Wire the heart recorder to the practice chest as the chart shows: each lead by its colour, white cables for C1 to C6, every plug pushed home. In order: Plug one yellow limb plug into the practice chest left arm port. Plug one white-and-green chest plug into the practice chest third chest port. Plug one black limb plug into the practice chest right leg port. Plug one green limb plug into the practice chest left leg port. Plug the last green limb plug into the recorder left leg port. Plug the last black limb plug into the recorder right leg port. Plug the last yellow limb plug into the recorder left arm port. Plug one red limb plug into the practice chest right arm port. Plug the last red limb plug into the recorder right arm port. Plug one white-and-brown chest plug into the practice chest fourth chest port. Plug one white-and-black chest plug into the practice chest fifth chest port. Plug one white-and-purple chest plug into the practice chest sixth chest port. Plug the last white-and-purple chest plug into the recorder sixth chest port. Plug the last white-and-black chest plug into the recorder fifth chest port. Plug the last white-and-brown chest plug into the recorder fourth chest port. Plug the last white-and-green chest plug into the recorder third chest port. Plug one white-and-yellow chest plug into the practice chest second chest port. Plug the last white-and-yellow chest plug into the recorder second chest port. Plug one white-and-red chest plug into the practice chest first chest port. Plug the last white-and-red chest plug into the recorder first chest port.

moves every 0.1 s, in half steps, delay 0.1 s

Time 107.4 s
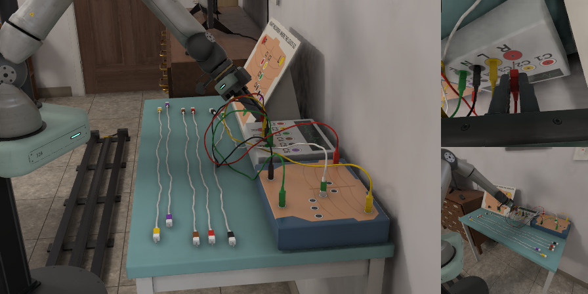C523 R523617573563573475537500593011e420514604

R500510500
R500510500
R500510500
R500510500
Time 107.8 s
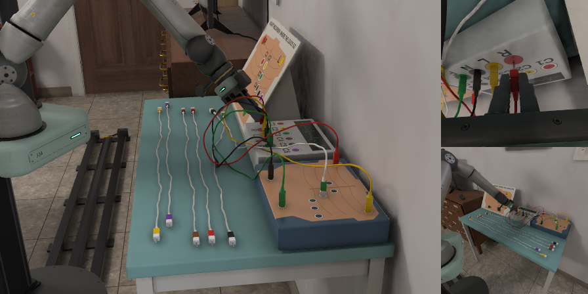C523 R523619573563573475537500593011e421516606

R500512500
R500514500
R500516500
R500516500
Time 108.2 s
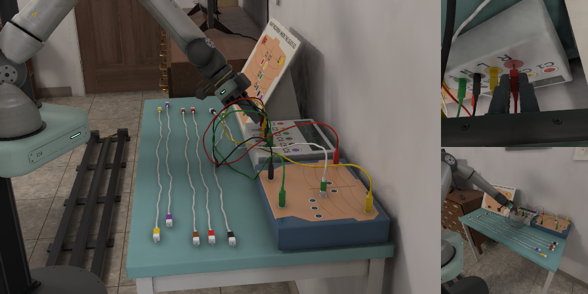C523 R523621573564573475537500593011e422518609

R500516500
R500520500
R500524500
R500526500
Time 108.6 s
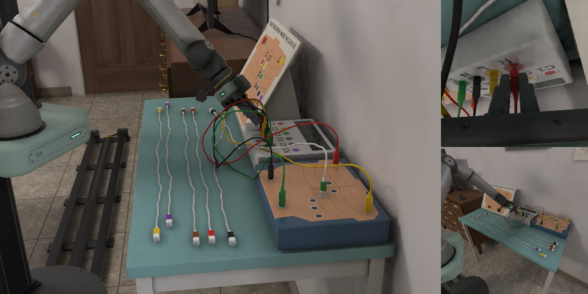C523 R523622573564573475537500593011e423520612

R500524500
R500528500
R503502500500500503500
R500502500
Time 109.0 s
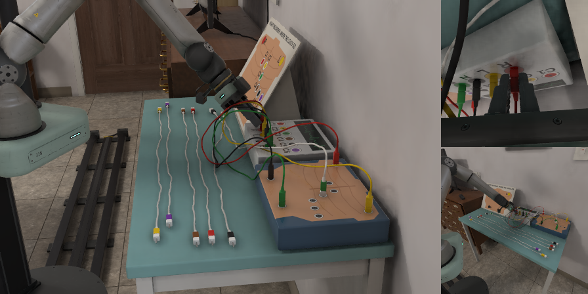C523 R523622573564572474537500593011e422520613

hold
hold
hold
hold
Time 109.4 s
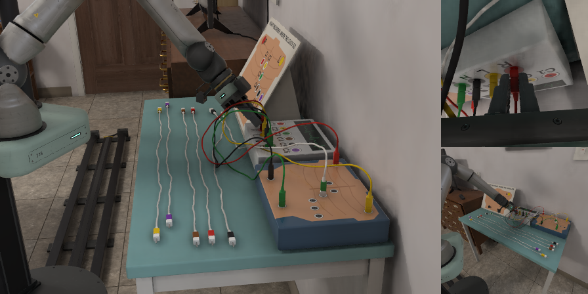C523 R523622573564573475537500593011e423520612

R500504500499500502510
R500504500500500503508
hold
R498498499500500500500
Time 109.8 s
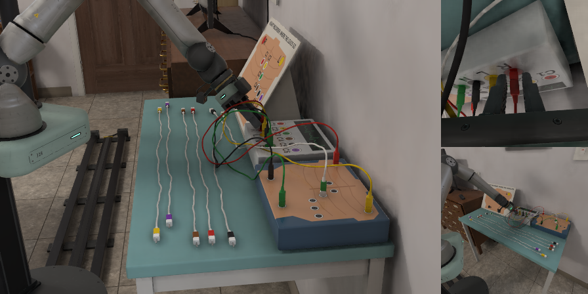C523 R523623573563573475537500593019e423519610

R496494502
R489482505
R481464506499498502500
R473442508494492508500
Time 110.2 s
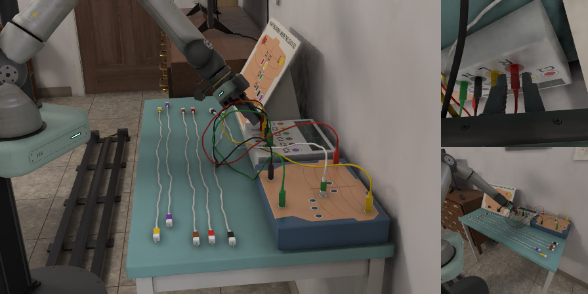C523 R521619574563573475536501593019e420515608

R468422500488484516500
R470416486484476523500e450434369
R473422479480470528500
R472442463477466533500
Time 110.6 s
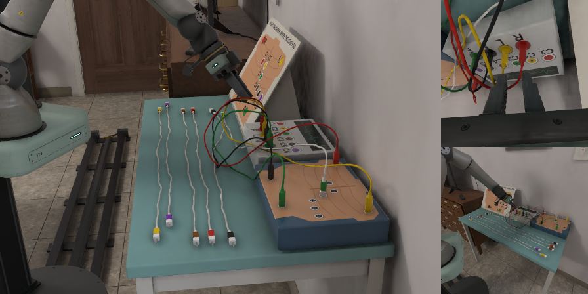C523 R514600571554581475515520597019e409501583

R465468421474460538500
R459494388470456543500
R457506374469454544500
R458512375468452546500
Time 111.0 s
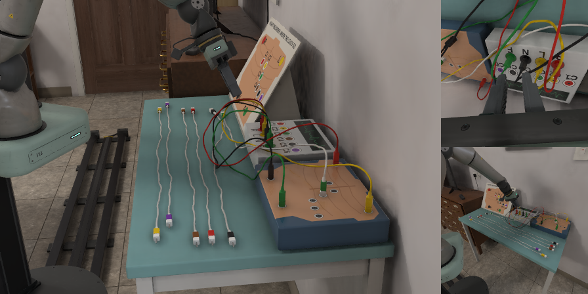C523 R506598550538588471479538590019e406500568

R459514374465452546500
R458514372465452546500
R458510375465452546500
R458510375465452546500
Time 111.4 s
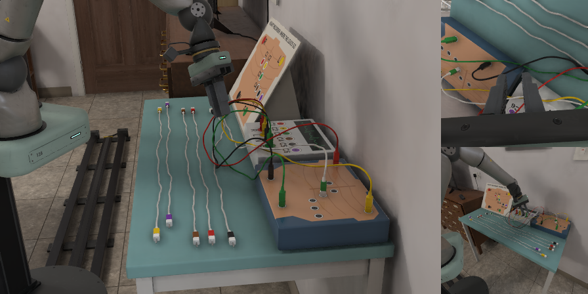C523 R496601518517588456430542558019e408502558

R459512374466454545500
R458514372466454545500
R458516375467454543500
R463528386470458540500
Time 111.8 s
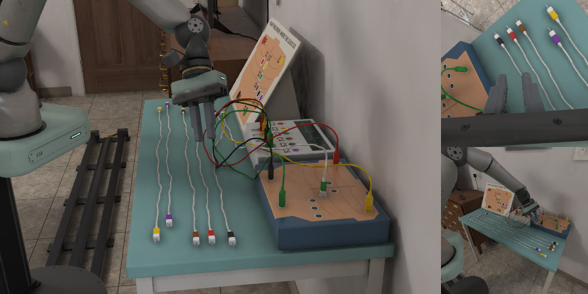C523 R488604493508581441407527524019e411506551

R472556407473462535500
R483582437476468530500
R493594465482476522500
R500592486487482515500e551552490
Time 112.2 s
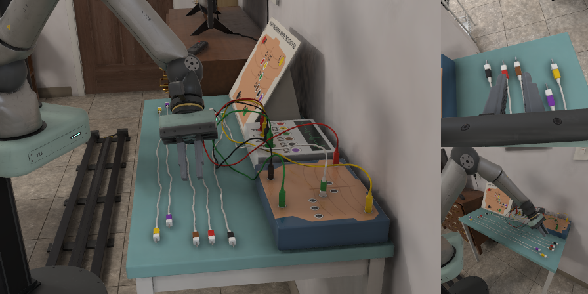C523 R483620478506571430400506497019e421515547

R502576494490486510500
R501552496494492508500
R500524500498496503500
hold
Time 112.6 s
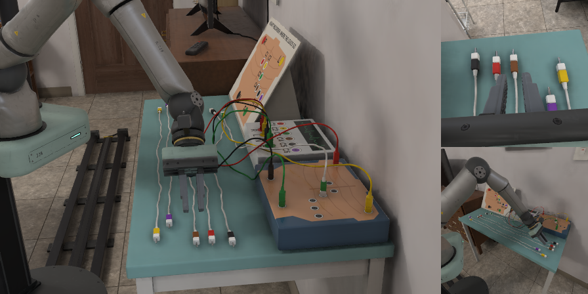C523 R484632477507568427400499490019e427523545

hold
hold
R503504482
R505510465
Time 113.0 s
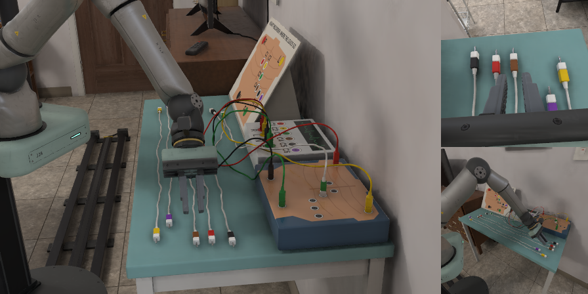C523 R484632474507568427401500490019e427523545

R504516456
R503518461500502500500
R504520473
R501524488
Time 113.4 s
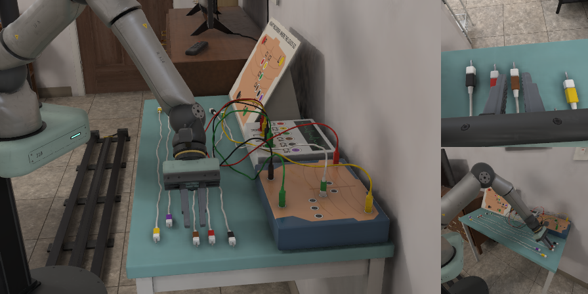C523 R485637467506568427400500491019e429528540

R499520494
R500516497
hold
hold
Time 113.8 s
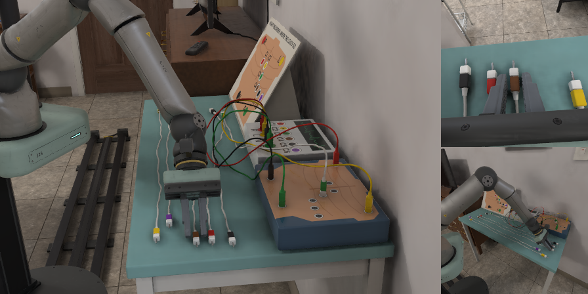C523 R485639467507568427400500491019e431530540

R500500500
hold
R500500500500500500481
hold
hold
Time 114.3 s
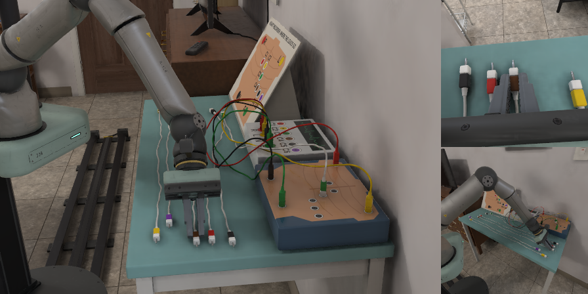C523 R485639467507568427400500491011e431530540

hold
R500498500
R500484500
R504462501502502497500
R517432504511512488500
R533408509521524478500
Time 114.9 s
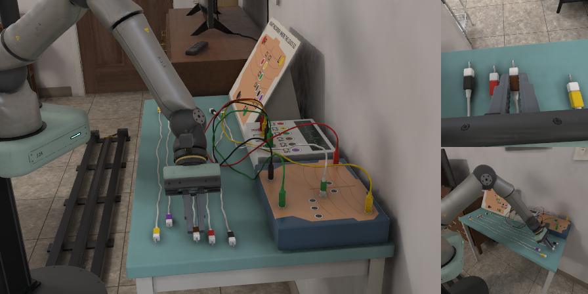C523 R485633467507569428400502493011e427525540

R547398513527534468500
R555402516533538464500
R563418518535540461500
R571438518536544459500
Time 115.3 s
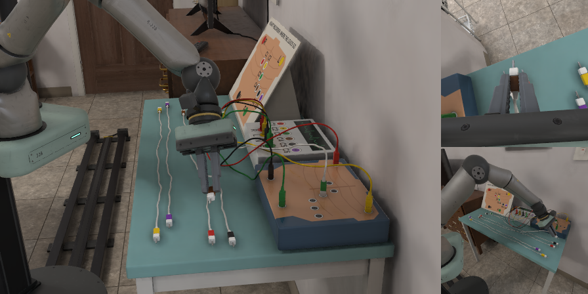C523 R496612470508581442406525522011e419520536

R573460517537546458500
R572472516536546457500
R567478516536544457500
R565484516537544458500
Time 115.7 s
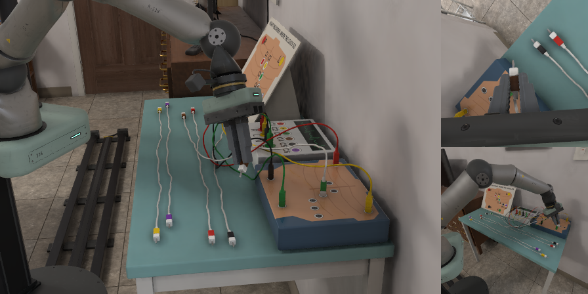C523 R512603474519591462431540561011e421526530

R562484512537544455500
R561486511537546455500
R558486511537546458500
R558488514537544458500
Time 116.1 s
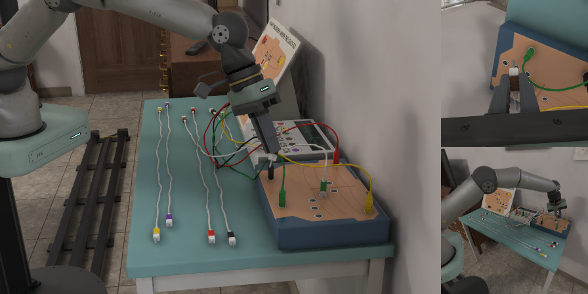C523 R526599477539589478471534589011e422530526

R558492514536544457500
R557504513534544458500
R546534511529536466500
R531562507521526473500
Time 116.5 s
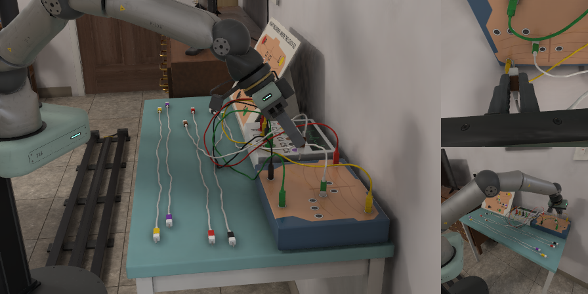C523 R539599480560579485511511599011e423533525

R518574503512516484500
R507570500506506492500
R502558501502502497500
R500544497501502498500
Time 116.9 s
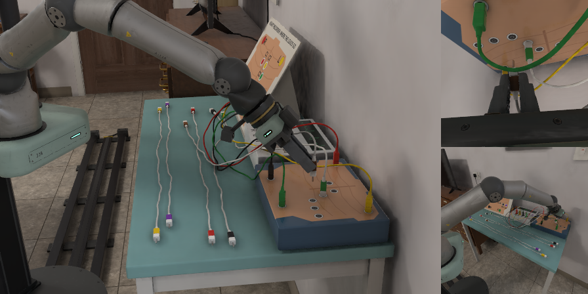C523 R542614481566573485522500598011e425539522

R500524500
hold
R499500502
hold
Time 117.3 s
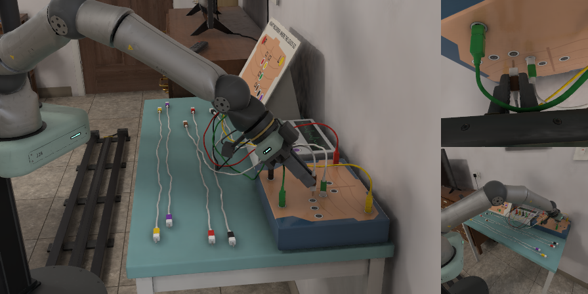C523 R542619481566573485522500597011e426541521

hold
R500502500
R502506501
R502510501
R500512500
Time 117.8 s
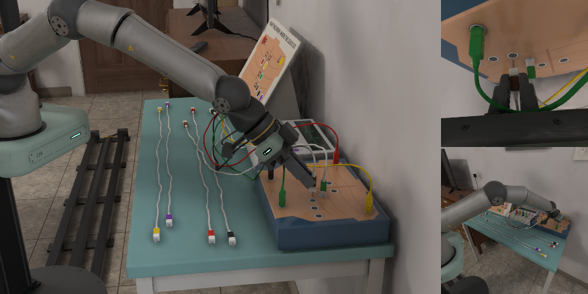C523 R542620481566573485522500598011e426542521

R500510500
R500510500
R500510500
R500512500
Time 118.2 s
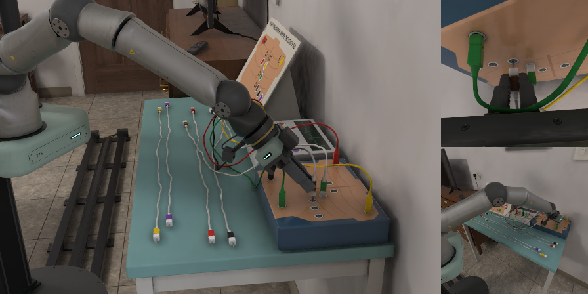C523 R542622481567573485522500597011e426542521

R500516500
R500518500
R500520500
R500520500
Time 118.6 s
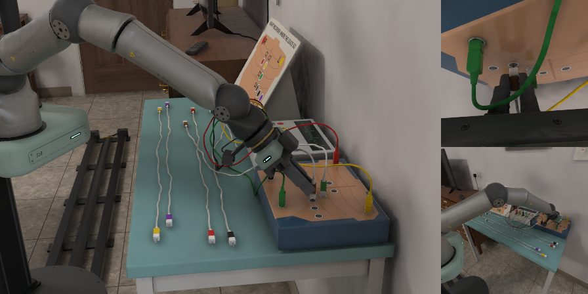C523 R542623481567572484522500597011e427543521

R500524500
R500528500
R500530500
R500530500
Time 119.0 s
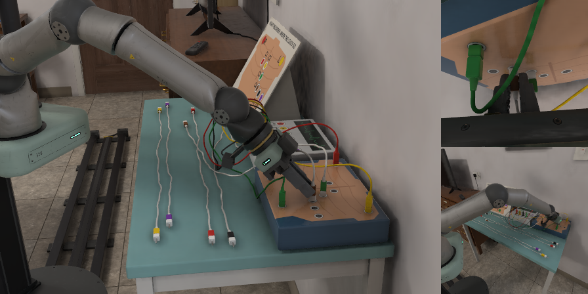C523 R542625481568572484522500597011e427544520

R500502500502500501500
R500502500500500503500
hold
hold
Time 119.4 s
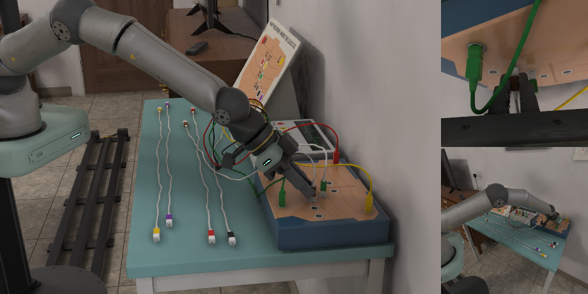C523 R542625481567573484523501597011e427544521

hold
hold
R500502500502500501510
R500502500502500501504
hold
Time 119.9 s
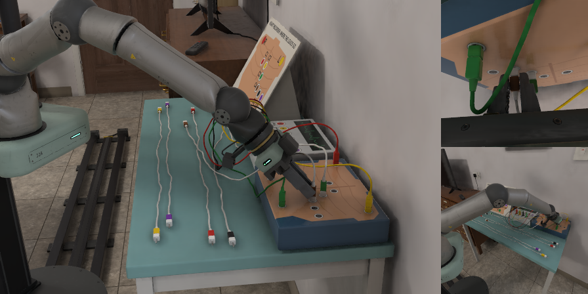C523 R542625481567573484523500597015e427544521

hold
R497494500
R488480504
R477460506498498503500
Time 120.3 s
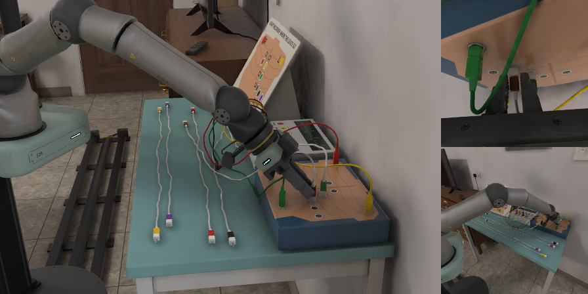C523 R540622481566573484523500597015e426542521

R468436507493492507500
R464422506487482515500
R459418503476472527500
R457432502469464537504
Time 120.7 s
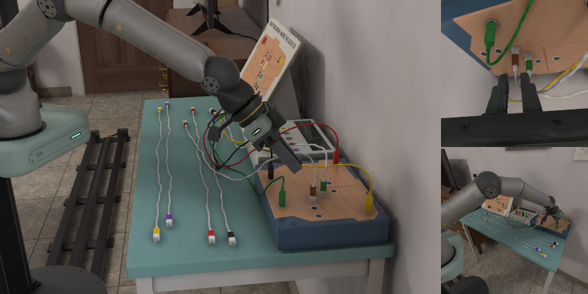C523 R532605482557580483505517598015e420530525

R456460501466458542500
R453490497462456544500
R456508496462456544500
R456518496462456544500
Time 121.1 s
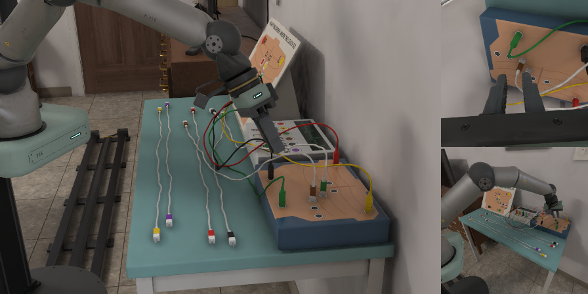C523 R523603482539589476470537588019e420525529

R459522496462456544500
R459522496462456544500
R459524496462456544500
R459524496461458541500
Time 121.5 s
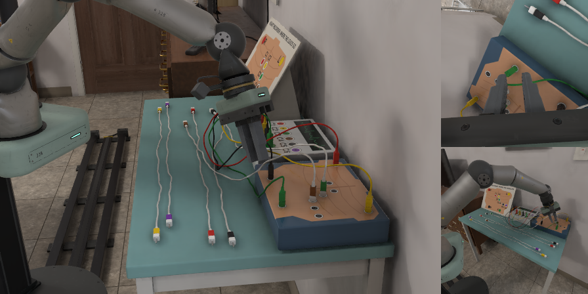C523 R514608481520589460430542558019e423524535

R459526496461458541500
R460530494463456542500
R463536494463456542500
R465546490463458542500
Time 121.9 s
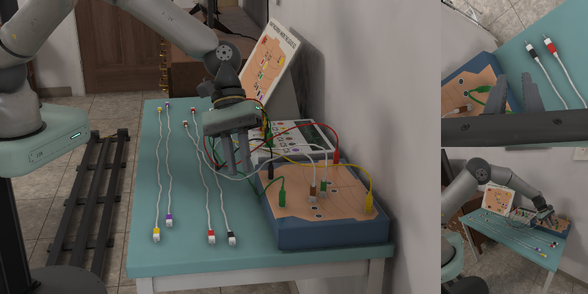C523 R505615479511579440406527519019e426522543

R471564489464460541500
R479572488467464536500
R490564490476474524500
R499546492486486512500e524530504
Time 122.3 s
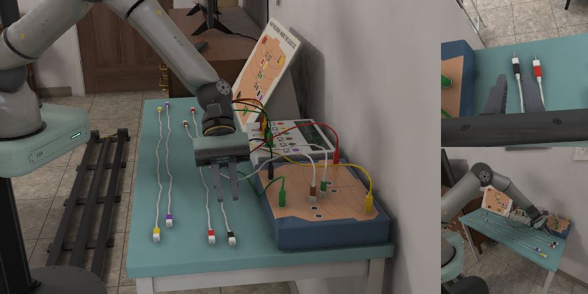C523 R500629477510565425401503489019e434529549

R501522496
R500504497499500502500
R499500502
hold
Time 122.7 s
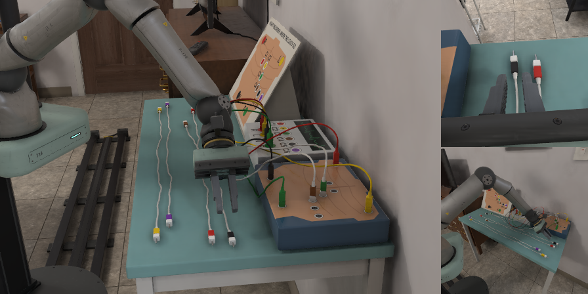C523 R500631476510564423401500487019e436531549

hold
R503504482
R504510463
R505516455501500498500
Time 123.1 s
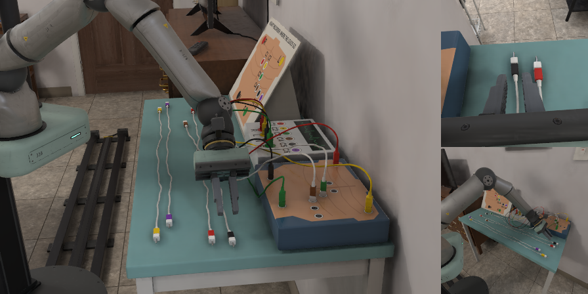C523 R501633472510564423401500487019e436533546

R506518460
R504520473
R502522487
R501520496
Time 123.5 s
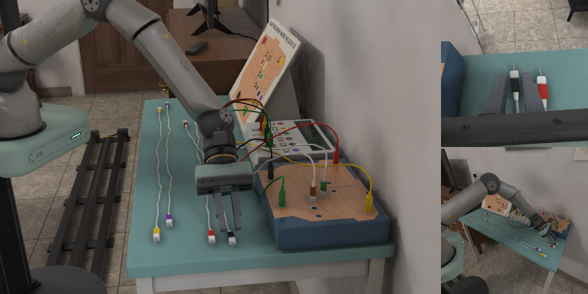C523 R502638466510564424401500487019e437538543

R501514498
R500508500
hold
R500500500502500501500
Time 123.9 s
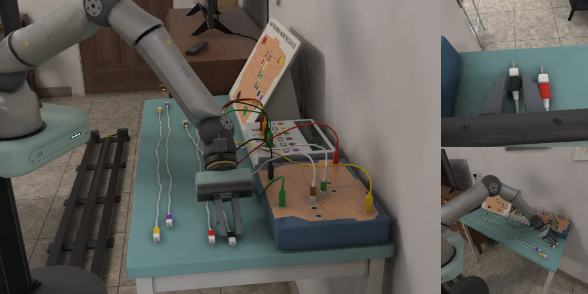C523 R502639466510564424401500487019e438539543

hold
hold
R500500500500500500481
hold
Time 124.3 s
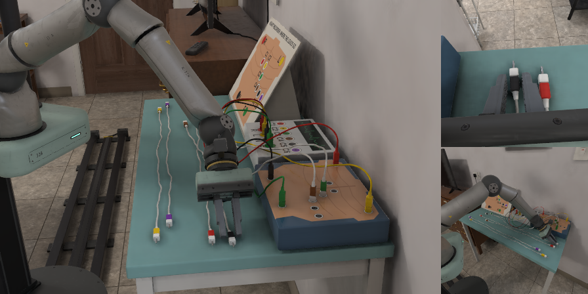C523 R502639466510564424401500487014e438539542

hold
hold
R500496500
R500484500
R503466500501502498500
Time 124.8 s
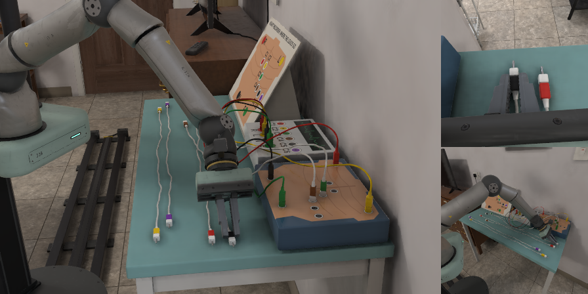C523 R502638466510564424401500487011e438538542

R512436504510512490500
R523410506519522479500
R531398507530530472500
R540402509535536468500
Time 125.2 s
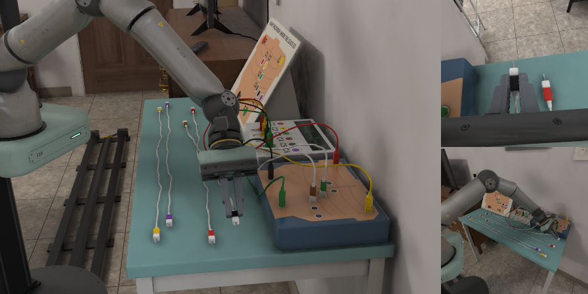C523 R505623467509571430401512499011e431530539

R546420511537540465500
R551440511539542462500
R549458510539542462500
R547468509539542462500
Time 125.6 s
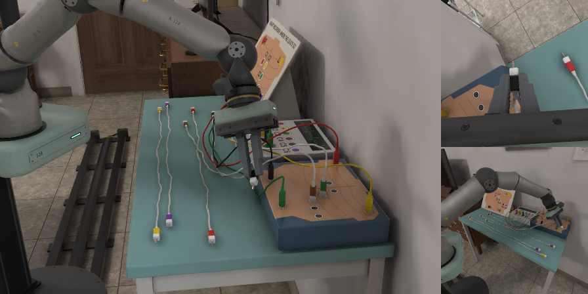C523 R517605470513587453415534541011e429533532

R549476507540544460500
R545480505540544460500
R543484506539542462500
R541484504539542462500
